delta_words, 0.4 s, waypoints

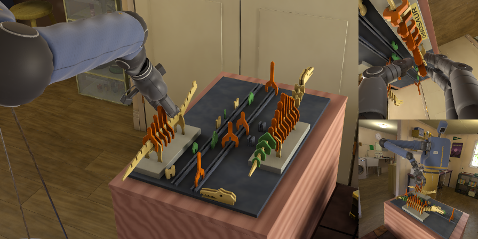R -75 769 1295, 26 85 46, -58 -25 78, 20, tips 0 -22 176, 15 21 178, -15 20 178. Base. Camera 927, -3 53 85, 100 5 0

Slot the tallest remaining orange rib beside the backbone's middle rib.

R right 29 up 19 away 26 cw 1 tipleft 1 open 1t500500501i500500500m500501501 B500500500
